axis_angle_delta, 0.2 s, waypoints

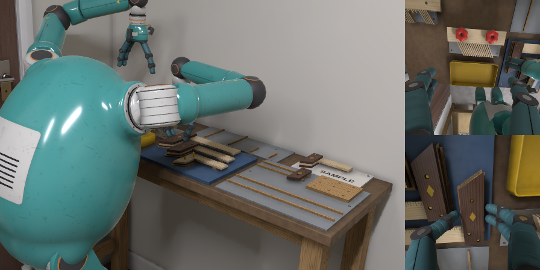R 436 -5 33, 0 2 -100, 2 100 2, 47, tips 0 -33 145, 12 32 146, -12 31 147. L 439 198 236, 0 0 -100, 0 -100 0, 126, tips 0 75 145, 12 -74 147, -12 -74 147. Base. Camera -854 -1062 640, 76 56 -34, 61 -79 5

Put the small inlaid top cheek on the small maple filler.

right position: 0.3 -1.9 2.0; rotation: 0.08 -0.99 0.15 0.1; gripper: 4.8; thumb: 0.0 0.1 0.0; index: 0.0 0.0 0.0; middle: 0.0 0.0 0.0
left position: 0.0 0.0 0.1
